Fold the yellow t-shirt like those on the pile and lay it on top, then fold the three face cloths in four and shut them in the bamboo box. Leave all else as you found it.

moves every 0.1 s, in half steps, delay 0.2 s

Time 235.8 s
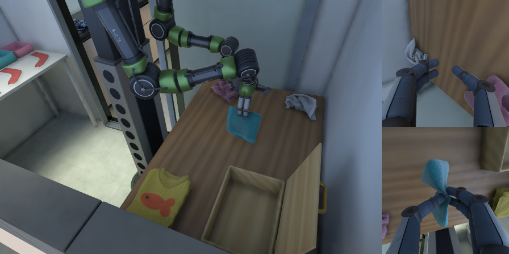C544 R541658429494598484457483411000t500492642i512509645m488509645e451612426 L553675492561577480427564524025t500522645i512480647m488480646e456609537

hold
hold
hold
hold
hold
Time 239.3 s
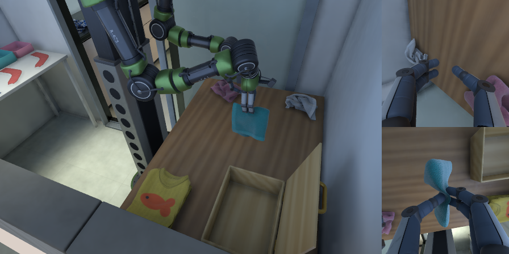C544 R543641415508599487458491410000t500492642i512509645m488509645e451612422 L553675492561577480427564524025t500522645i512480647m488480646e456609537

R496488437
R491490425503498497500
R490492412503498497500
R485492402i500484493
R483490393503498499500
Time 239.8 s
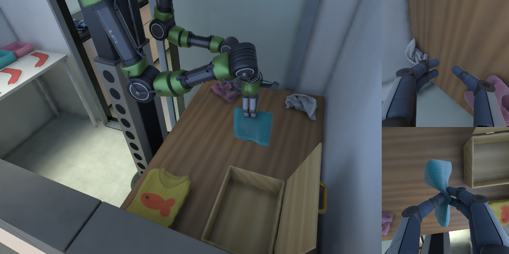C544 R543638403512599488458494409000t500492642i512509645m488509645e452612419 L553675492561577480427564524025t500522645i512480647m488480646e456609537

R482492391504498499500
R482494391504498499500t500518490
R483494395
R483496401503498499500
R483496412503498499500
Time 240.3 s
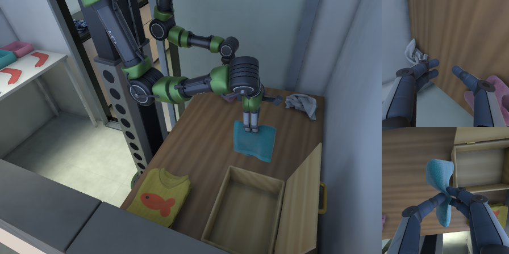C544 R540637383513599491460497409000t500492643i512509645m488509645e455610412 L553675492561577480427564524025t500522645i512480647m488480646e456609537

R486498423503498499500
R489498437
R494500449502498501500
R496500456501500503500
R494502460
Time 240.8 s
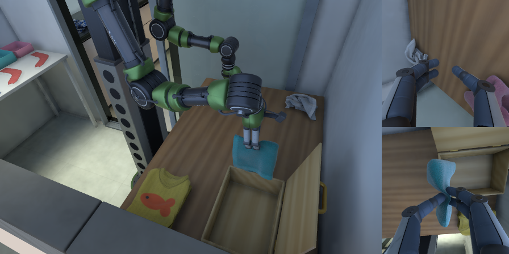C544 R537636368514599493461499408000t500492643i512509645m488509645e458608406 L553675492561577480427564524025t500522645i512480647m488480646e456609537

R496502463501500503500
R496504467501500503500
R497504472503500505500
R498506476
R498506480
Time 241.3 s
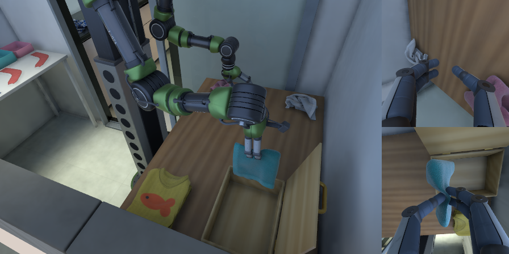C544 R537636360512599495461500408000t500492643i512509645m488509645e461605400 L553675492561577480427564524025t500522645i512480647m488480646e456609537

R498508487501500503500
hold
R499504497
hold
hold
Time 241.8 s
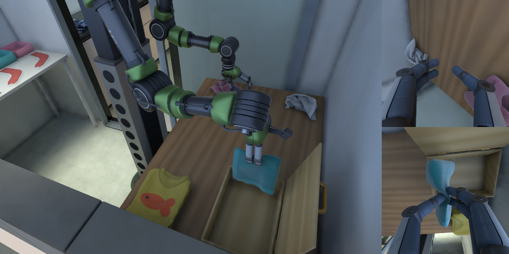C544 R537637356510599496461500408000t500492643i512509645m488509645e462604398 L553675492561577480427564524025t500522645i512480647m488480646e456609537

hold
hold
hold
hold
hold
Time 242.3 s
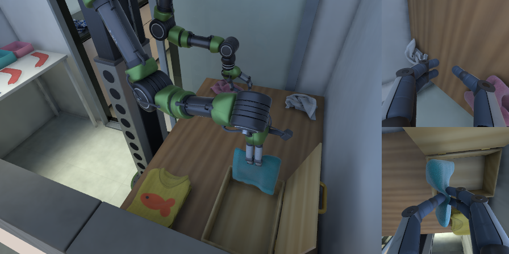C544 R537638356510599496461500408000t500492643i512509645m488509645e462604398 L553675492561577480427564524025t500522645i512480647m488480646e456609537

hold
hold
hold
hold
hold
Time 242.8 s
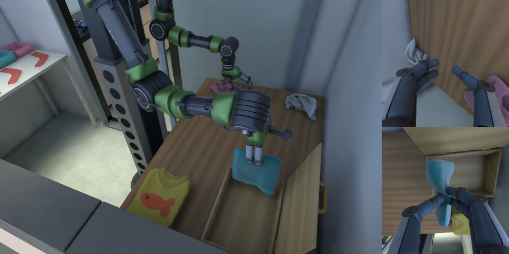C544 R537637356510599496461500408000t500492643i512509645m488509645e462604398 L553675492561577480427564524025t500522645i512480647m488480646e456609537

hold
hold
R498508499501498503500
R499514497
R497522497501500504500
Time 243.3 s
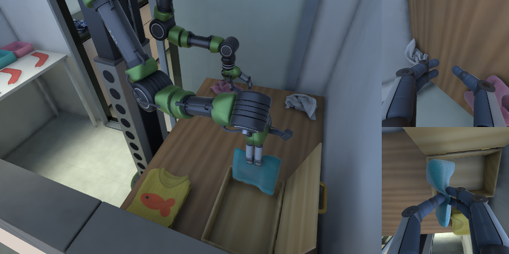C544 R537638356510599496461500408000t500492643i512509645m488509645e462604398 L553675492561577480427564524025t500522645i512480647m488480646e456609537

R497528495501500504500
R496532494503500505500
R496534494503500505500
R496534494503500505500
R496534494503500505500
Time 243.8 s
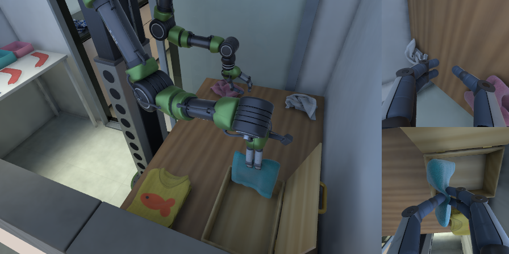C544 R536642355507600497461500408000t500492643i512509645m488509645e463604397 L553675492561577480427564524025t500522645i512480647m488480646e456609537

R496530494
R497526495501500504500
R499518497501500503500
hold
hold
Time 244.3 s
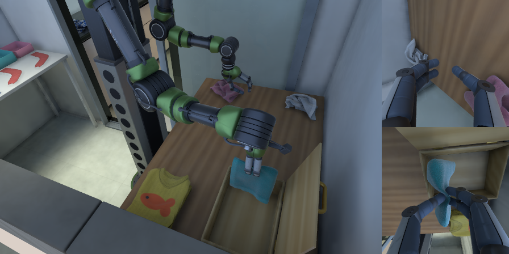C544 R536648354504600498461500408000t500492643i512509645m488509645e464603397 L553675492561577480427564524025t500522645i512480647m488480646e456609537

hold
hold
hold
R497506501 L497506501
R497518501e500518500 L497518501e498518499
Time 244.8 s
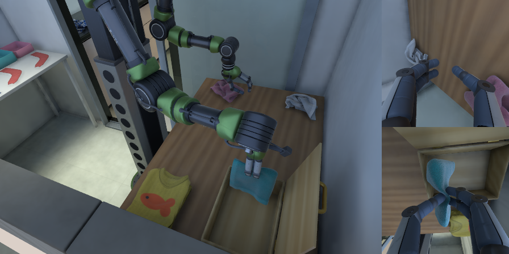C544 R536649354503600499461500408000t500492643i512509645m488509645e464603396 L553675492561577480427564524025t500522645i512480647m488480646e456609537

R497538501e500536500 L497538501e498536499
R497554501e500552500 L499554502e500552500
R499562502e500558500 L500562500e500558500
R500558500e500558500 L500560500e500558500
R500546500e500550500 L500546500e498550499
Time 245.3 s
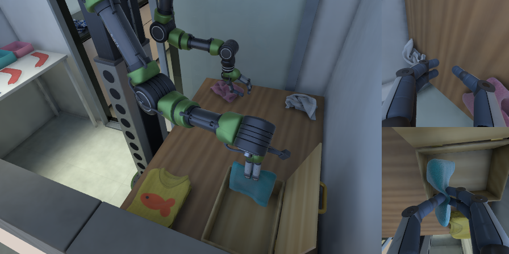C544 R536654354503600499461500408000t500492643i512509645m488509645e464609396 L553681492561577480427564524025t500522645i512480647m488480646e456615537

L497528501
hold
R497504501 L497506501
hold
hold
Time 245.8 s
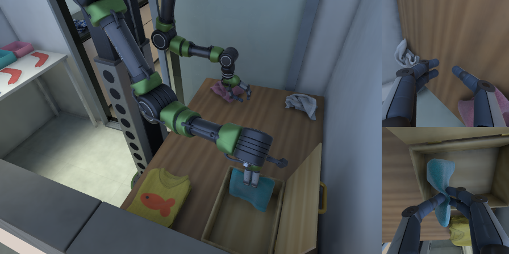C544 R536661354503600499461500408000t500492643i512509645m488509645e464615396 L553688492561577480427564524025t500522645i512480647m488480646e456621538

hold
hold
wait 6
R500508500499500502500
R498514499501500504500
R498520499
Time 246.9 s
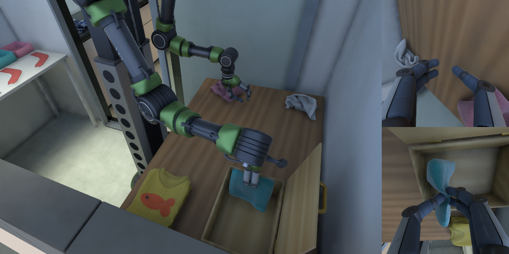C544 R536661354503600499461500408000t500492643i512509645m488509645e464616396 L553688492561577480427564524025t500522645i512480647m488480646e456621538

R497522497503500505500
R496522494
R495522490
R492522485
R490522480
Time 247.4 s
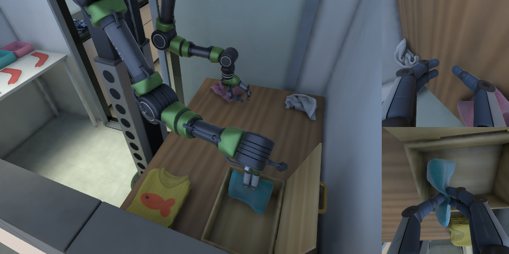C544 R535664353500600500461500408000t500492643i512509645m488509645e465615395 L553688492561577480427564524025t500522645i512480647m488480646e456621538

R487520475
R486520472
R485520470
R485522470
R486524472
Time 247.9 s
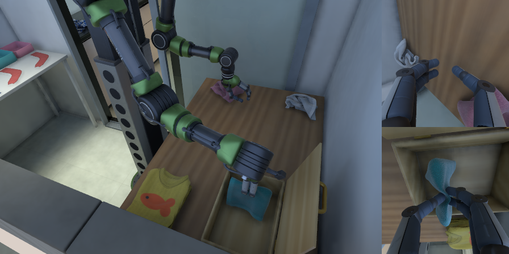C544 R533668349500600500461500408000t500492643i512509645m488509645e465614393 L553688492561577480427564524025t500522645i512480647m488480646e456621538

R487526475
R487528475
R488530473
R487532475
R489532475
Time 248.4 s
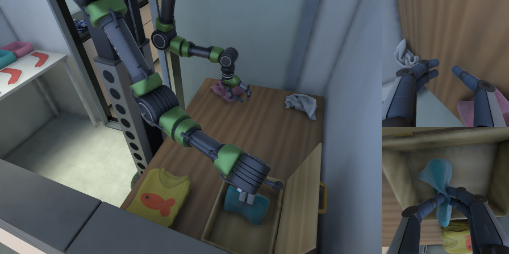C544 R531673344500600500461500408000t500492643i512509645m488509645e465612390 L553688492561577480427564524025t500522645i512480647m488480646e456621538

R489536477
R489538477
R489540477503500499500
R489542477
R488542479504500499500
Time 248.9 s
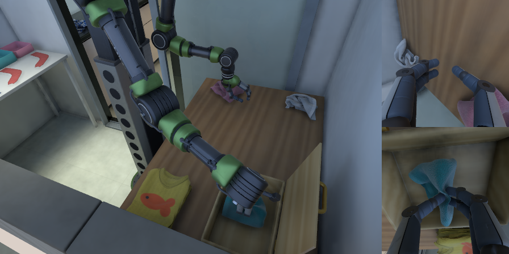C544 R529680339500600500461500408000t500492643i512509645m488509645e466610386 L553688492561577480427564524025t500522645i512480647m488480646e456621538

R490540480503500499500
R491536482503500497500
R492534485503500497500
R492530487
R494528487503500499500
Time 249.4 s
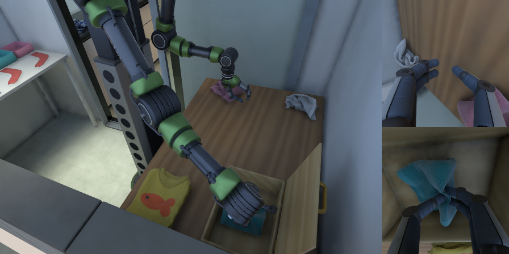C544 R528687335501600503461503408000t500492643i512509645m488509645e468605380 L553688492561577480427564524025t500522645i512480647m488480646e456621538

R494528487503500499500
R494526487503500499500
R495524490503500499500
R494520492503500499500
R496514494
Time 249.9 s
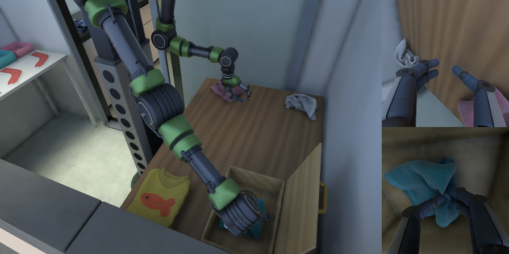C544 R526692332502600505461505408000t500492643i512509645m488509645e471599374 L553688492561577480427564524025t500522645i512480647m488480646e456621538

hold
hold
hold
hold
hold
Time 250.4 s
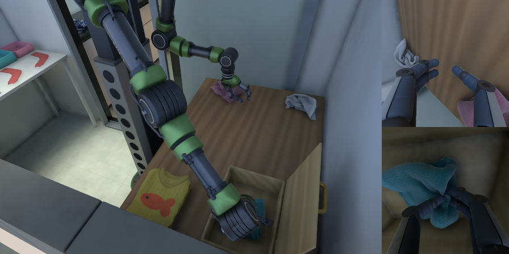C544 R526694331503600506461507408000t500492643i512509645m488509645e473595370 L553688492561577480427564524025t500522645i512480647m488480646e456621538

hold
R497504497497500501500
R494502492495500503500
R494502487490500505500
R492502485488500504500
R491502482485500506500
R491502482485500506500
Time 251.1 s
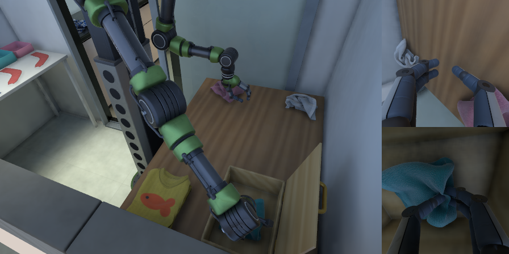C544 R525694329501600502461503408000t500492643i512509645m488509645e472597372 L553688492561577480427564524025t500522645i512480647m488480646e456621538

R491500482487500506500
R492500485488500504500i500485493
R494500487t500512494i500490495m500489495
Rt500500499i500500499m500500499
R496500492497500501500t500490503i500509501m500508501
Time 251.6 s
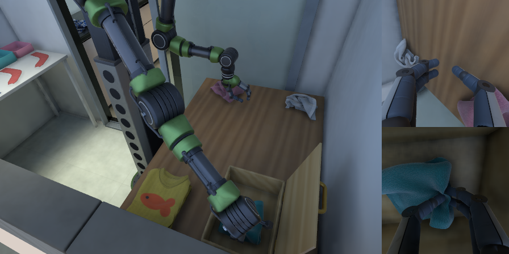C544 R524694326498600495461494408000t500492643i512509645m488509645e471600374 L553688492561577480427564524025t500522645i512480647m488480646e456621538

R496502494t500490503i500508501m500508501
R496502492t500485503i500513501m500513501
R496502494t500489502i500506501m500506501
R497500495t500487501i500506500m500507500
R497500497t500490500i500503500
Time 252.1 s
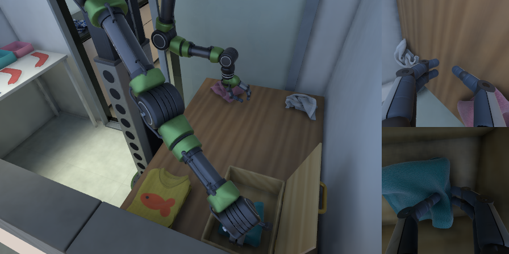C544 R523694324497600493461493408026t500478646i512521646m488521647e471599374 L553688492561577480427564524025t500522645i512480647m488480646e456621538

Rt500492500
R498502499m500501500
Rt500498500
Rt500501500
Rt500502500
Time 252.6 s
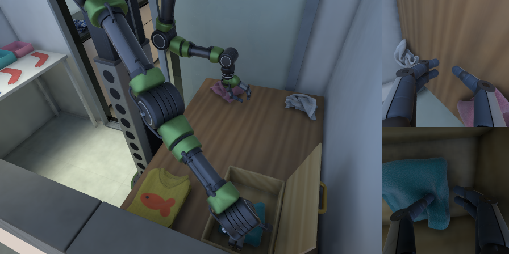C544 R523694324497600493461493408038t500469646i512524646m488524647e471599373 L553688492561577480427564524025t500522645i512480647m488480646e456621538

Rt500503500
Rt500503500
Rt500503500
R498496499497500501500t500503500
R498490499495500503500t500503500
R498486499492500504500t500503500
R498482499491500503500t500503500
R498480499491500503500
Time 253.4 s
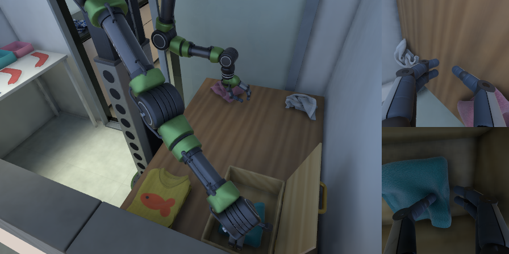C544 R523693324496600492461491408032t500474646i512524646m488524647e470601375 L553688492561577480427564524025t500522645i512480647m488480646e456621538

R499476502491500503500t500500499
R499474502491500503500t500499500
R499474502491500503500
R499472502
R501470504494500500500
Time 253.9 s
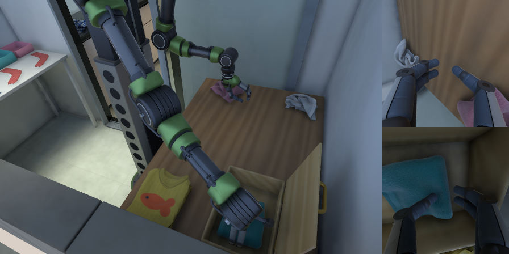C544 R523688323494599485462484409031t500475645i512524646m488524647e468606380 L553688492561577480427564524025t500522645i512480647m488480646e456621538

R500468506496500499500
R499468508497500497500
R501466509497500495500
R500464513
R501462515497500497500
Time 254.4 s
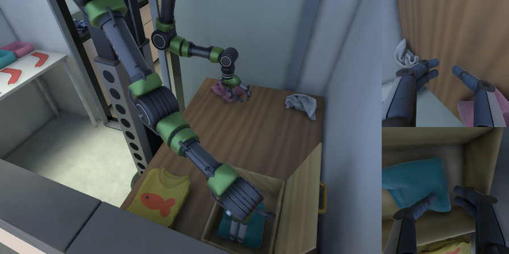C544 R523682324495598482462482409032t500475646i512524646m488524647e465609384 L553688492561577480427564524025t500522645i512480647m488480646e456621538

R502460518497500497500
R504458518497500497500
R506456521497500495500
R505454523
R504452525497498495500
